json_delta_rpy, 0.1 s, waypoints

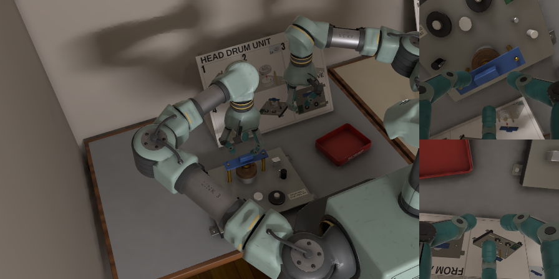R 570 -87 166, -1 0 -100, 46 89 0, 32, tips 0 -25 146, 20 12 146, -20 12 146. L 482 133 168, 0 0 -100, 5 100 0, 48, tips 0 32 147, 28 -16 147, -27 -16 146. Base. Camera -284 462 1066, 66 -20 -72, -38 -92 -9

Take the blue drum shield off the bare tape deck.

{"right": {"position": {"x": 1.4, "y": -5.4, "z": -3.0}, "rotation": {"roll": 0.0, "pitch": 0.0, "yaw": -1.3}, "grip": 0.25, "thumb": {"thumb_x": 0.0, "thumb_y": -1.0, "thumb_z": 0.4}, "index": {"index_x": 2.7, "index_y": 1.5, "index_z": 0.7}, "middle": {"middle_x": -2.7, "middle_y": 1.5, "middle_z": 0.7}}, "left": {"position": {"x": -0.2, "y": -3.7, "z": -0.5}, "rotation": {"roll": -0.1, "pitch": 0.0, "yaw": 0.0}, "grip": 0.33, "thumb": {"thumb_x": 0.0, "thumb_y": 0.4, "thumb_z": -0.5}, "index": {"index_x": 0.2, "index_y": 0.3, "index_z": 0.2}, "middle": {"middle_x": -0.3, "middle_y": 0.4, "middle_z": 0.7}}, "base": {"forward": 0.4, "left": 0.2, "turn_left": 0.0}}
